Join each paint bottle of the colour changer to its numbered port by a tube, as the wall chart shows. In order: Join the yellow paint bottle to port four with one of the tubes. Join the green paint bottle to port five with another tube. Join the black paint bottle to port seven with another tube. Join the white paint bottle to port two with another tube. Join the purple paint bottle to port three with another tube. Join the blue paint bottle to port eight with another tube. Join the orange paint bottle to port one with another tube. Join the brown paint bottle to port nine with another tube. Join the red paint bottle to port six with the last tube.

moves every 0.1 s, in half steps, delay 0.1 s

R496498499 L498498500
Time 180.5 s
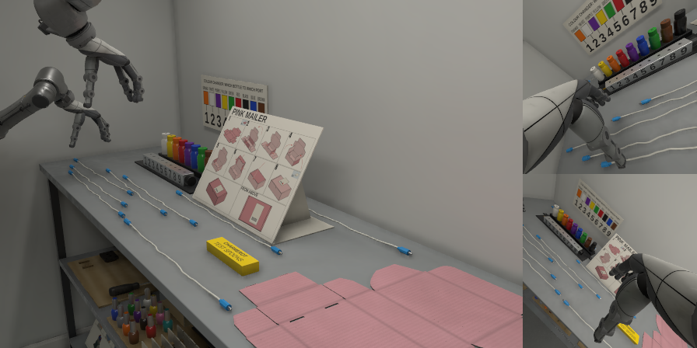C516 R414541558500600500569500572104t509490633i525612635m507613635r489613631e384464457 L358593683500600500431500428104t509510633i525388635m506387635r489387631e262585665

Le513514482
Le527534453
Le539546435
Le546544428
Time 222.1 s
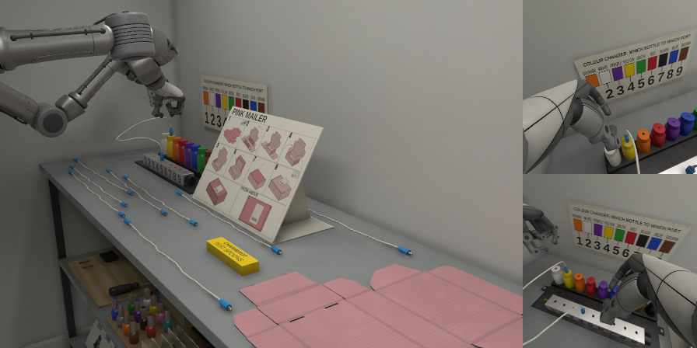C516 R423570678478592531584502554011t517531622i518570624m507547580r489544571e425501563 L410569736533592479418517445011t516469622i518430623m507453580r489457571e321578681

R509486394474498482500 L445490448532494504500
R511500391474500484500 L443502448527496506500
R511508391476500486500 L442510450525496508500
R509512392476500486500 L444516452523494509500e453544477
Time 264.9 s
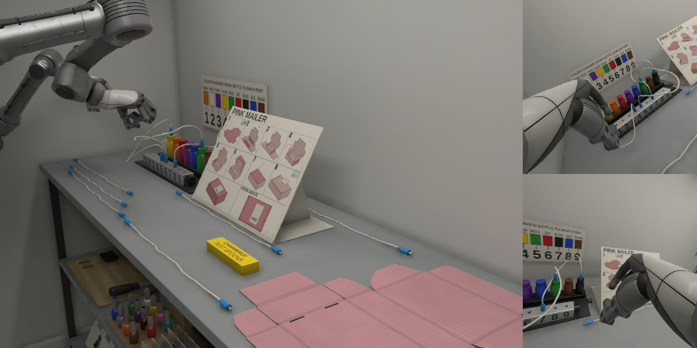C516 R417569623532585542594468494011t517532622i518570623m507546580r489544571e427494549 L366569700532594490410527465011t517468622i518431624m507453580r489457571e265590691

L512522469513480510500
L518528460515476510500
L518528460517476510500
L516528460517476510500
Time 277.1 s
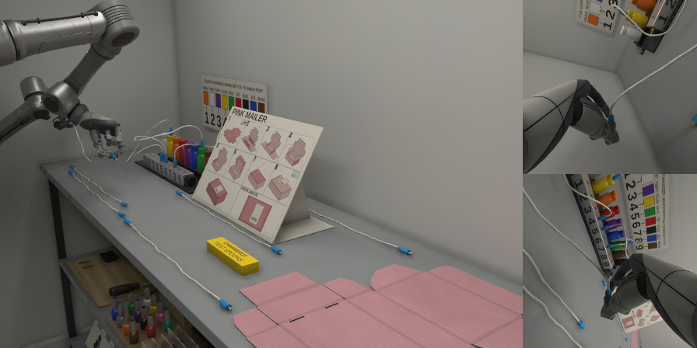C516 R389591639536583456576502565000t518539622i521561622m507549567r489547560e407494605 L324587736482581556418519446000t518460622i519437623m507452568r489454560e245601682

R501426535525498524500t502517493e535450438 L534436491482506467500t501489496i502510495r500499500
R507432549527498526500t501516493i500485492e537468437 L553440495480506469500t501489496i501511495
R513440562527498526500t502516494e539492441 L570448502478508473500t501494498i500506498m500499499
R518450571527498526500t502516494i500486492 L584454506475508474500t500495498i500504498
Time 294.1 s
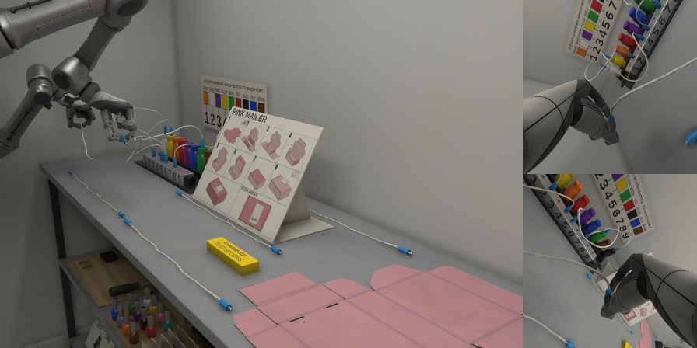C516 R403577627524592470581498558000t518539622i519562622m507548568r489547560e420479578 L344585713489591540409507459000t518461622i519438622m507451567r489453560e271605681

R539456582529500522500t503522490i504479488 L576464490468512483500t501481492i503517491
R542464589529502520500t503521490i504480489 L580470491470510486500t501484494i503514493
R546472591527502520500t503520491i504481490 L582476491471510488500t501487495i502512494
R548480592528500518500t503519491i503482490 L582480491473510488500t501486494i500513493
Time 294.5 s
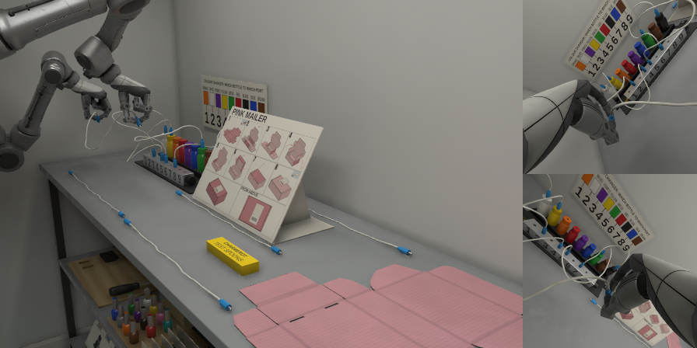C516 R411569647509599488582499557000t518539622i519562622m507548568r489547560e423480569 L361579710501598519406507465000t518461622i521438622m507451567r489453560e290601682

R547484593526500516500t503519492i504483491 L582484491473510490500t501485494i500514493
R547488593526500516500t502518492i503484491 L582488491475510490500t501484493e555476510
R547492593524500515500t502517493 L582490491475510490500t501484494e532470529
R548498592524502515500t503516493i503485492 L580496493475508492500t502484493e519468539
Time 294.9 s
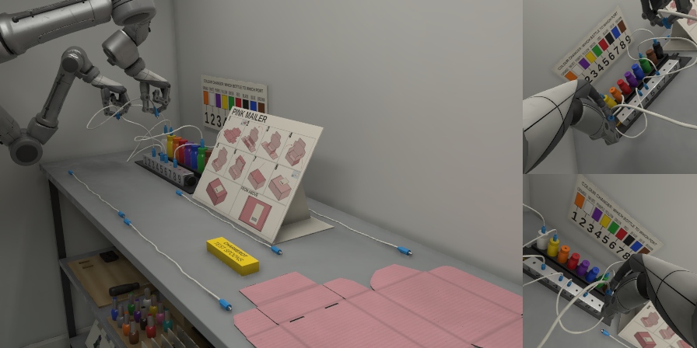C516 R421567667497600505582500557000t518540622i524562623m507548568r489547560e425487570 L380576708507600499404506471000t518461622i519438622m507451567r489453560e302596685

R546500591524502515500 L577500495475508492500t502484494i503513494e527472526
R544506587524500514500 L576506494475508492500t501485494
R543512583524500514500t503515494i495485491 L574512494475508492500t501485494
R542522577524502514500 L570524494475508492500t501486494i500512494
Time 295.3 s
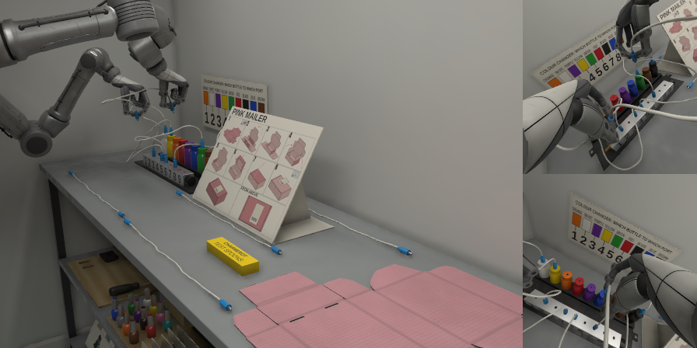C516 R429567685487597518582500557000t518540621i527561623m507548568r489547560e425495575 L394577706510598482403505476000t518460622i521438623m507451567r489453560e308592688

R540532572524502515500 L565536495475508494500t501487495i500512495
R530546557522502513500t504517493i502485492 L551552495475506494500t501487495i501511495
R521560539521502511500 L535566499478504497500t501488495e492504499
R509568519517502508500t504516493i503486493 L516578498482504499500t501488495e477508507
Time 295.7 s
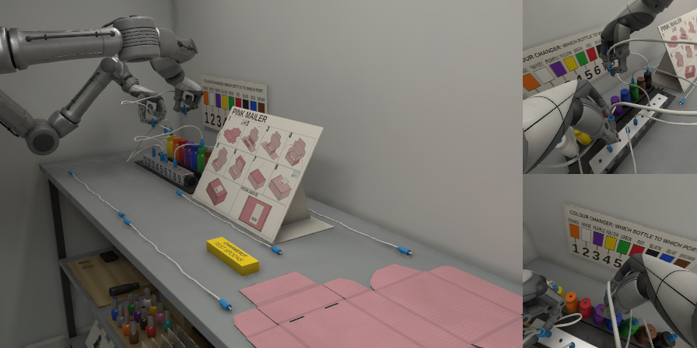C516 R436574699477592533583500556000t518539622i519562622m507548568r489547560e424508582 L407585704511592462402504481000t518461622i519438623m507451567r489453560e314590686

R501568504513500506500 L504580501486502500500t501489496i501510496e476512501
R499570496509500505500t504515494 L498582502488500500500t501489496e481516489
R499568494509502505500 L496582501488500500500t501489496i501509496e488514488
R501552496507502505500t504510496i500491495m500500499 L498560502492502501500t501490496e495508491
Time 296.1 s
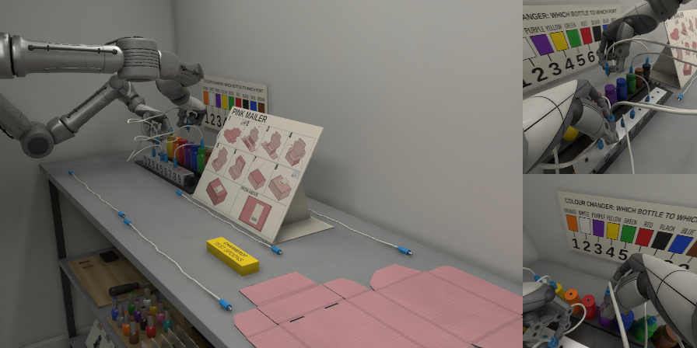C516 R437588701473588540583500556000t518539622i521562623m507548568r489547560e424521582 L409602704509587452401501483000t518461622i519437623m507451567r489453560e310592685

R498524498t504505498i499495498 L496528501t501491496i502508496
Rt504506498 Lt501491497
Rt504506498 L496498497500498498500t501493498i501506498
Rt504507497i501494497 Lt500494498i500505498
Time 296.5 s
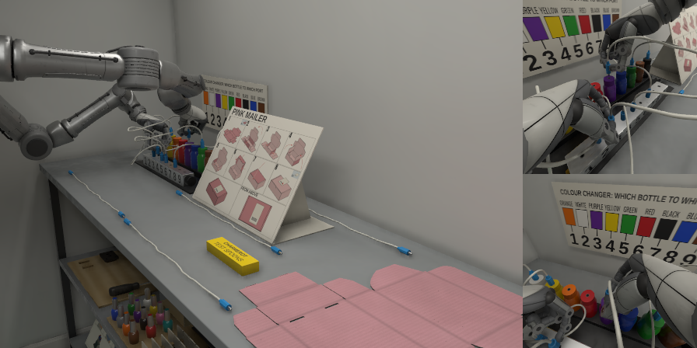C516 R437593701472586542583500556001t518539622i519562623m507548567r489547560e424526582 L409607704509586450401500483000t518461623i519437623m507451567r489453560e309594684

Rt504507498 Li500504498m500500502r500501501
Rt504507498 Lt501495498i501504498r500501502
Rt504507498i501493497 Li501504499m500501503r500501503
R496498499t504507497
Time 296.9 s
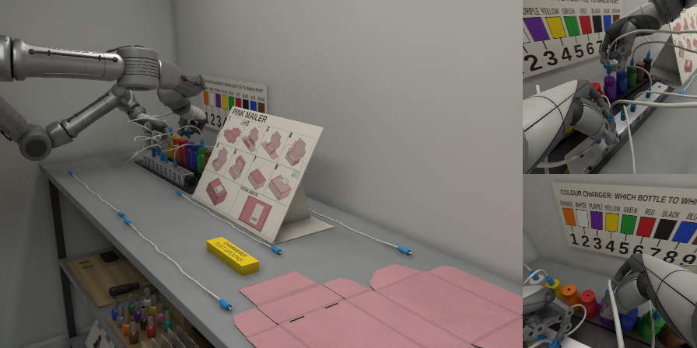C516 R438593701472586542583500556000t518539622i519562623m507548567r489547560e424526582 L409607704509586450401500483001t518461623i519437624m507451569r489454562e309594684

Rt504507497
Rt504507498
Rt504507498
Rt504508498 Lm500500501
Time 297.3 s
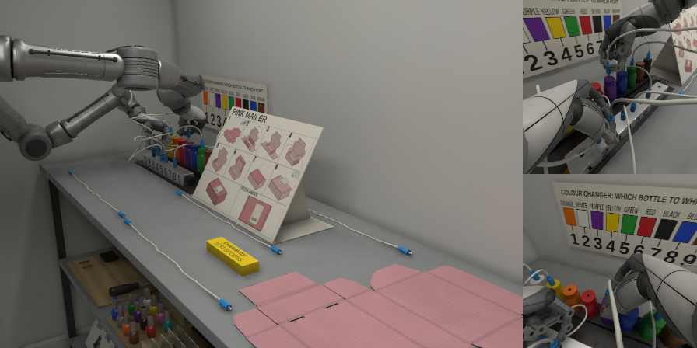C516 R437593702472586542583500556000t518539622i519562623m507548567r489547560e424526582 L409607704509586450401500483000t518461622i519436624m507452570r489455563e309594684

Rt504508498i501492497 Lt500496499r500500501
Rt504508498 Li500504498m500500502
Rt504507498
Rt504507498i501493497 Lr500501501
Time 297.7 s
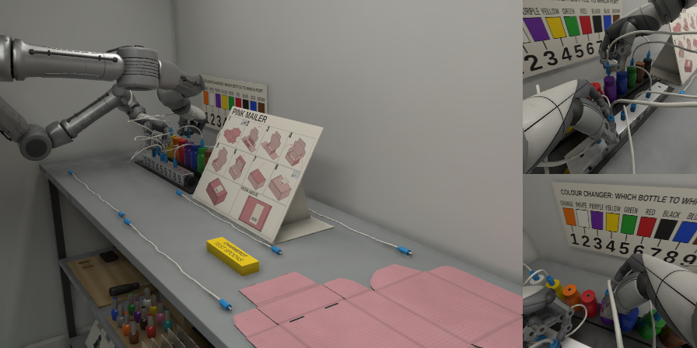C516 R437593702472586542583500556000t518539622i519562623m507548567r489547560e424526582 L409607704509586450401500483001t518461623i519437624m507452572r489455564e309594684

Rt504506498i501494497
Rt504506498 Lm500500501
Rt503505498i501495498
Rt503505498
Rt503505498
Rt503505498
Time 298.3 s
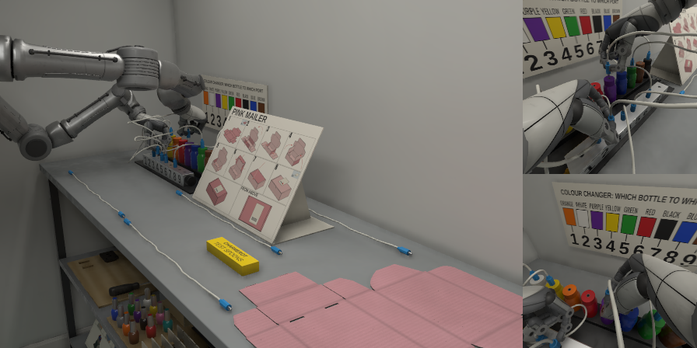C516 R437593702472586542583500556001t518539622i519563623m507548567r489547560e424526582 L409607704509586450401500483001t518461623i519437624m507452572r489456565e309594684

Rt503506498
Rt503506498i501494497
Rt503506498
Rt503506498
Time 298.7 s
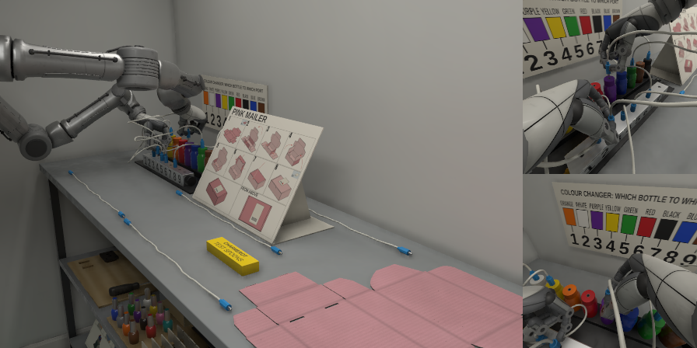C516 R437593702472586542583500556001t518539622i519563623m507548567r489547560e424526582 L409607704509586450401500483001t518461623i519437624m507452572r489456565e309594684

Rt503506498
R499500496500500498500t503507498i501493497 L498500500500500498500
R501502496t503507498 L496502499501500494500
R499506496t503507498 L496506497
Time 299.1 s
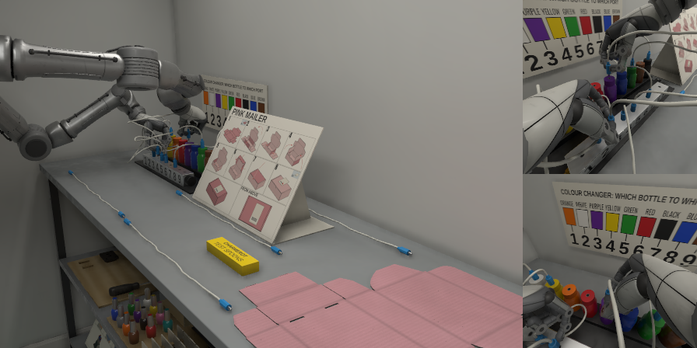C516 R438593701472586542583499556001t518539622i519562623m507548567r489547560e424526582 L409608705511586450401502483001t518461623i519437624m507452572r489456565e308594683

R497508495t503507498 L498510498
R498510498t503506498i501494497 L498512498t501495498
R498510498t503506498 L498512498i501505498
Rt503506498 Lt501494498m500500499r500499499
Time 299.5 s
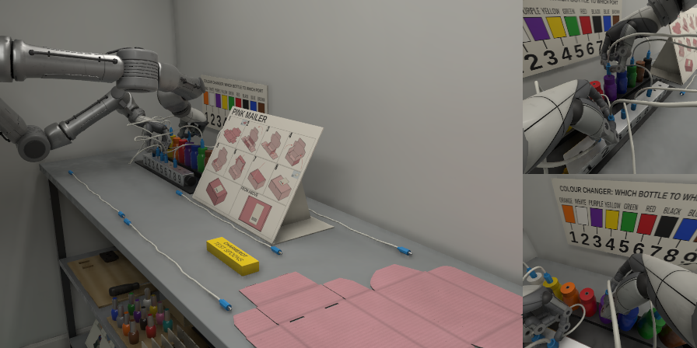C516 R438595701472586542583499556001t518539622i519562623m507548567r489547560e423528582 L409610704511586450401503483000t518461622i519437624m507452572r489456565e307595683

Rt503507498i501493497m500500501 Lt501492497i501507497m500500498r500499498
R498502498t504510497i502490496 Lt501489496i502510495m500500498r500499497
Rt504512496i502488495 Lt501489496m500500498
Rt504514495i503487494 Lt501488496i502511495r500499498
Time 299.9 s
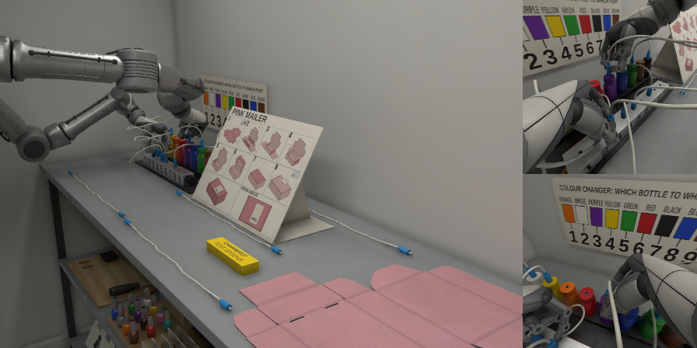C516 R438596701472586542583499556000t518539622i519562623m507548568r489547560e423528582 L409610704511586450401503483000t518461622i519437623m507451569r489454562e307595683

Rt504516494i503486492 Lt501487495i502512495
Rt504517494i502485492 Lt501486495m499500499
Rt504516494 Lt501486495
Rt504515494i503486493 Lt501487495
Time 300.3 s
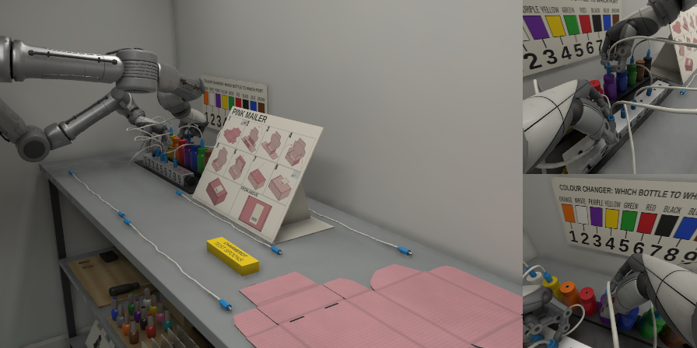C516 R438596701472586542583499556000t518539622i519561622m507548568r489547560e423528582 L409610704511586450401503483000t518461622i519438623m507451568r489453561e307595683

Rt504515494i503487493 Lt501488496i501511495
Rt505521491i504481489r500499501 L498504500t502481492i503517491m500501501
R498504498t506529485i506474482 Lt504471486i506525484m500501502r500500501
Rt506530484i505473481 L498506498t504468483i506528481m500500501
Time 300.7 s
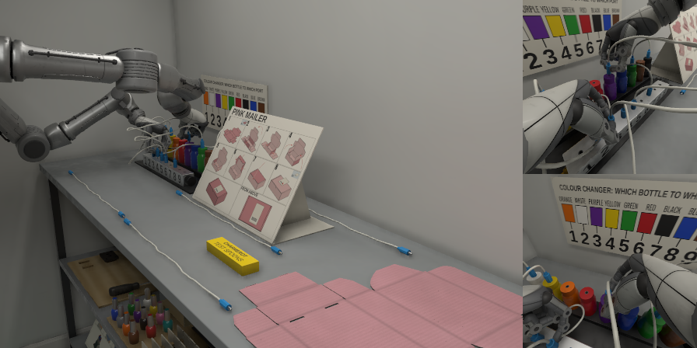C516 R438596701472586542583499556000t518539622i519561622m507548568r489546561e423528582 L409610705511586450401503483000t518461622i519438623m507452568r489453561e307595683

R498508498r500500499 L498508498t504468483r500500499
R498510500 L498510498t504468483r500500499
R498510500 L500512498t504468483
R498512500500500500500 L500514498t504468483
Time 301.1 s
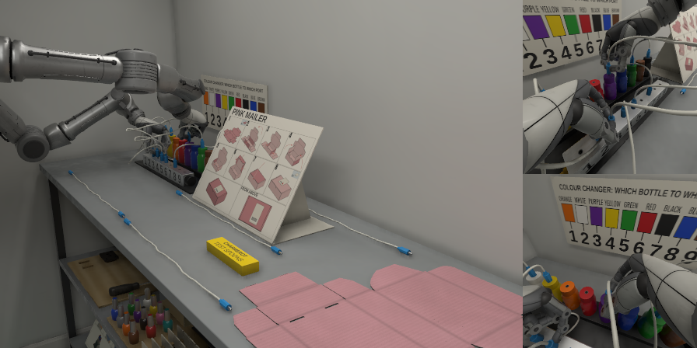C516 R438596701472586543583499556000t518539622i519561622m507548568r489546560e423529582 L409610704511586450401503483000t518461622i520439623m507451568r489453560e307595683

R498514500 L500514498498500500500t504468483
R498514500 L498516498t504468483m500501500
R498516500 L498518500t504468483
R498518500 L500520498t504468483
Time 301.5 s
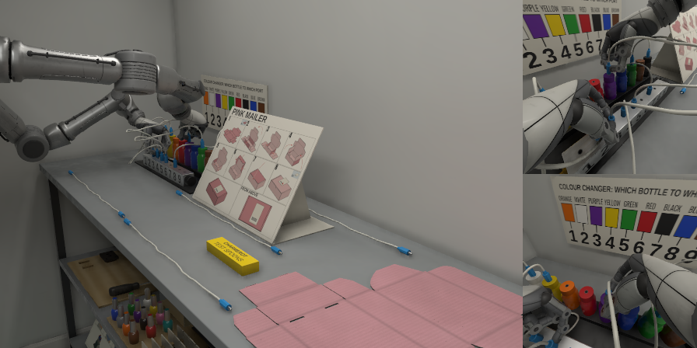C516 R438597701473586543583499556000t518539622i520561622m507548568r489546560e423529582 L409611705511586450401503483000t518461622i520439623m507451567r489453560e307595683

R498520500 L500520498t504468483
Lt504468483
Lt504468483
R498508500 L498512498t504468483m500500501
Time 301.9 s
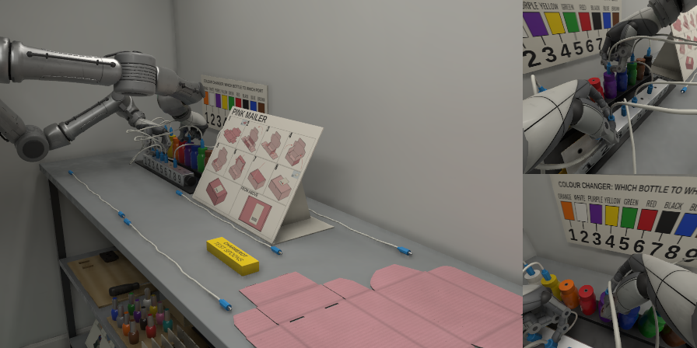C516 R438598701472586543583499556000t518539621i520561622m507548568r489546560e423530583 L409612705511586450401503483000t518461622i520439623m507451567r489453560e307595683

R496502497 L498504498t504468483
R496498497 L498500498t504468483
R496496499 L498496498t504468483
R496494499 Lt504468483
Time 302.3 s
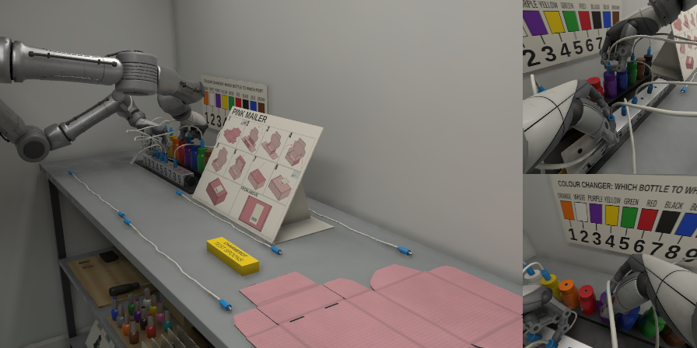C516 R438598701472586542583499556000t518539622i520561622m507548568r489546560e423529582 L409612705510586450401502484000t518461622i520439623m507451567r489453560e307595683

L499496496t504469484i505526482
Rt506529486i505474483 Lt504469484
Lt503473486i504523485m500501500r500500499
Rt506531484i506473481 L498496498t502478490i503518489m500500499r500499498
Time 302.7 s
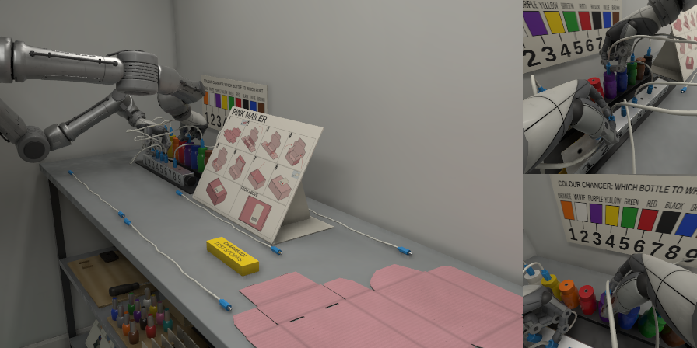C516 R438598701472586542583499556000t518539622i520561623m507548568r489546560e423529582 L409612705511586450401502483000t518461623i520439623m507451567r489454560e307595683

Lt502483493i502513493r500499499
Lt502483493m500500501
Lt502483493
Lt502483493r500501501
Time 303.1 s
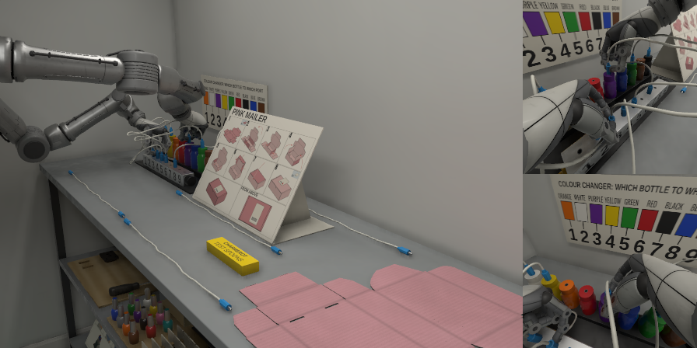C516 R438598701472586542583499556000t518539622i519561623m507548568r489546560e423529582 L409612705511586450401503483000t518461623i519439623m507450566r489453559e307595683

Rt506527486i506476484 Lt502483493m500501501
Rt502512496i502489495 Lt501487495i502510495m500502503r500501502
Rt500499500i500500501 Lt500497497i500501498m500501506r500502506
Ri500501500 Lt499506499i499494500m500501509r500501508
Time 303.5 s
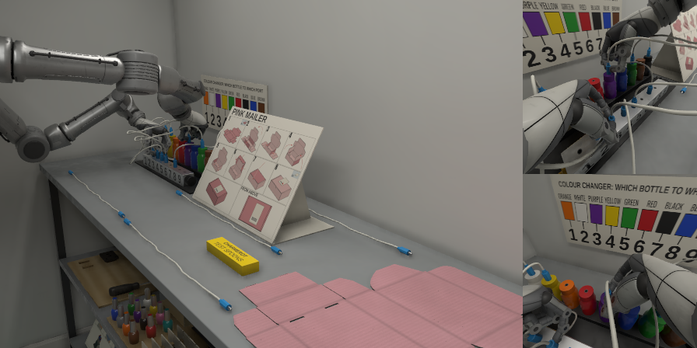C516 R438597701472586543583499556001t518538623i519562623m507548568r489546560e423529582 L409611705511586450401503483000t518461623i519437624m507451569r489454562e307595683

Lt499507499i499493500r500500507
Rt500500499i500500499 Lt499507500i499493500m499501506r500501505
Rt500498499i500502499 Lt499503500i499497500m499500505r500502504
Rt499494500i499506500m500499502r500499502 Li500499500m499500506
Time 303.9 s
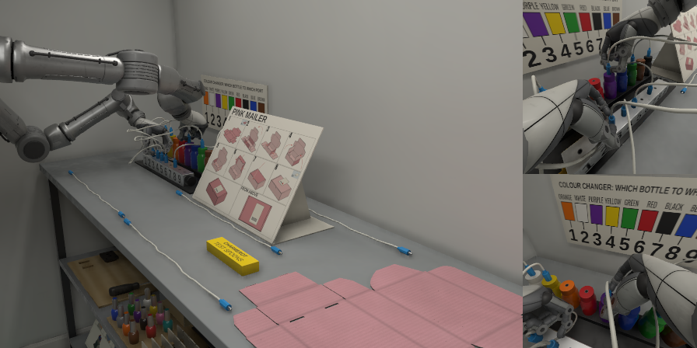C516 R438597701472586543583499556004t517536622i519564623m507548568r489546560e423529582 L409611705511586450401503483011t517468622i518430623m507452577r489456571e307595683

Rt499494500i499507500m500499506r500499506 Lm500500506
R499498496t499497500i499504501m500498508r500498508 Li500501500m500500506
Rm499499508r500498507 L498496498m500500504
R501486490m499500506r500499505 L494472513
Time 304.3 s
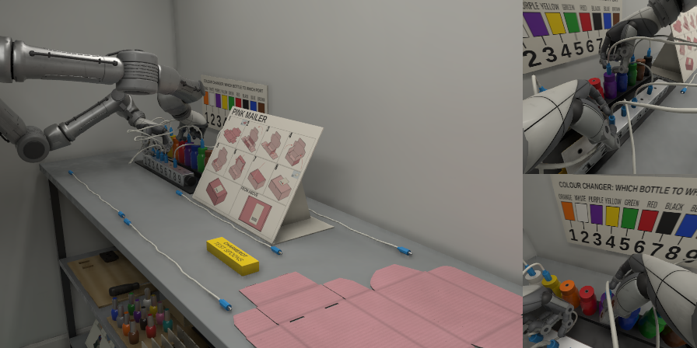C516 R438597701472586543583499556011t517531622i518570624m507546576r489544568e423529582 L409611705511586449401503483011t517468622i518430623m506453584r489457572e307595683

R506470485 L491438533m500501501
R509460479m500501502r500500502 L488416545
R507458479 L487412547m500501498
R507450481500500498500 L488410541
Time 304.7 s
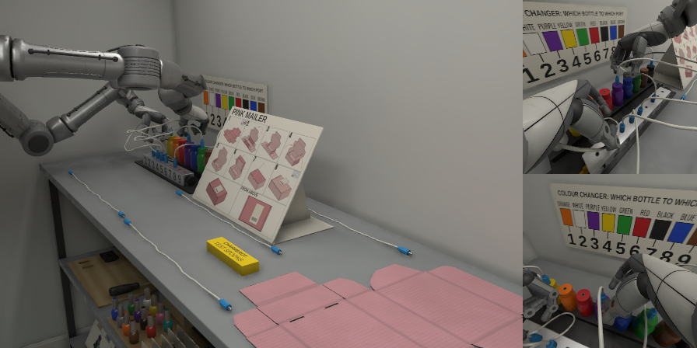C516 R440591698473586543583499555011t517531622i518570624m507547580r489543571e426524578 L407597713511586450402503483010t517468622i518430623m507454584r489457572e309589691

R504440484 L491406533502500498500m500500498
R504428488498500498500 L493404523504498499500m500500498
R499416492499500496500 L494402511506498499500
R497408494499500494500 L497400504506496499500m500499499e529460520
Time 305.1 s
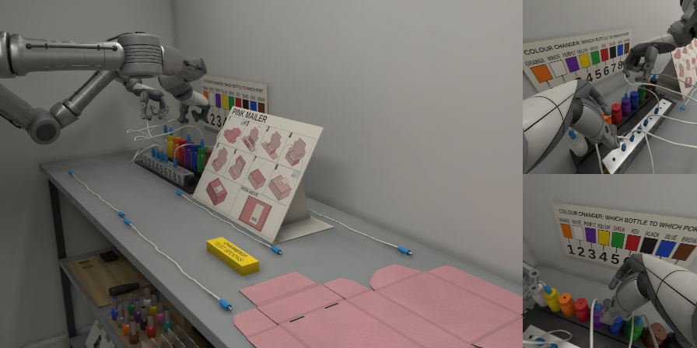C516 R441576696475587543583497555011t517531622i518570624m507547580r489543571e427515575 L405577719513587452402504482010t517468622i518430623m507454581r489457572e312581698

R497406495499500494500 L498402500506496497500m500499499
R498432498499500496500 L499432496
L499472496
R498496498 L500496498500500500500
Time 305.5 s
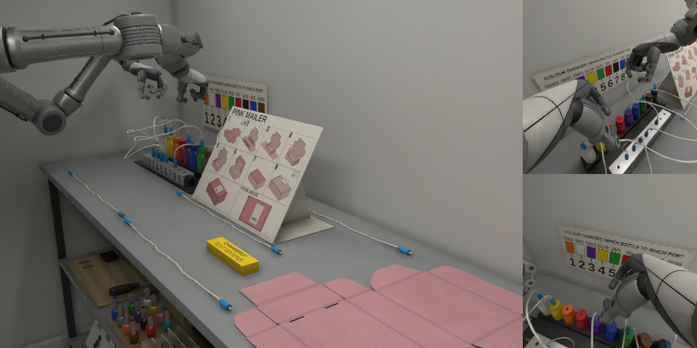C516 R441563696478588542583495555011t517531622i518570624m507547580r489543571e427507574 L405563719515588455402506480011t517468622i518430623m507453580r489457572e316576701

hold
hold
hold
hold
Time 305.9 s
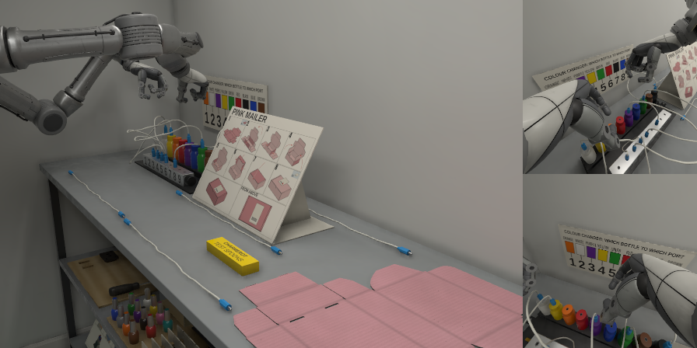C516 R441563696477588542583495555011t517531622i518570624m507547580r489543571e428507574 L406563719515588455402506480011t517468622i518430623m507453580r489457572e316576701

hold
hold
R485502460498500498500 L473500494503500496500
R471506419495500495500 L445504490507498493500
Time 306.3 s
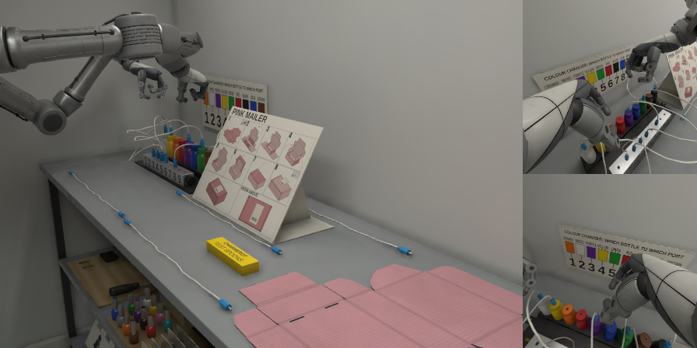C516 R440564693478588541583495555011t517531622i518570624m507547580r489543571e428506571 L404564719516588456402507480011t517468622i518430623m507453580r489457572e314577701

R464504398493500495500 L429504486509498491500
R464504398490500497500 L429504486507498491500
R466508400488500496500 L433506489507500491500
R467510403488500496500e505474436 L436508493507500493500
